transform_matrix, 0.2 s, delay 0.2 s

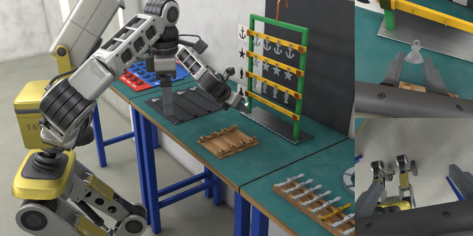R 334 -270 1120, 0 0 -100, 0 -100 0, 110. L 597 167 861, 61 37 -70, 54 -84 2, 32. Base. Camera 346 -1161 1530, 1 89 -46, 100 -4 -5
right matrix: 1.000 -0.001 0.001 0.334 -0.001 -1.000 0.001 -0.270 0.001 -0.001 -1.000 1.120; gripper: 0.110
left matrix: 0.582 0.535 0.612 0.597 0.385 -0.844 0.373 0.167 0.716 0.019 -0.698 0.861; gripper: 0.032
base: 0.000 0.000 0.000

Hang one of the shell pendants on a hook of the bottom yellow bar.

right matrix: 1.000 -0.001 0.000 0.334 -0.001 -1.000 0.001 -0.270 0.000 -0.001 -1.000 1.120
left matrix: 0.394 0.501 0.771 0.655 0.237 -0.865 0.441 0.089 0.888 0.009 -0.460 0.869; gripper: 0.027
